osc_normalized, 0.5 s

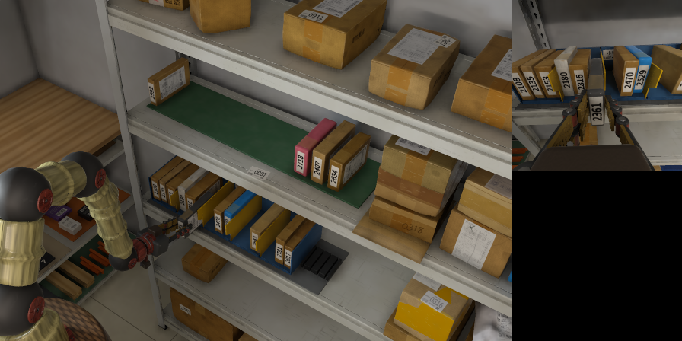R 685 154 77, 94 2 -34, 2 -100 0, 29. Base. Camera -233 -797 1483, 61 43 -67, 58 -81 0

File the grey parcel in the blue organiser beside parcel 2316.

[0.176, 0.000, -0.035, -0.002, -0.001, 0.013, 0.33, 0.000, 0.000, 0.000]
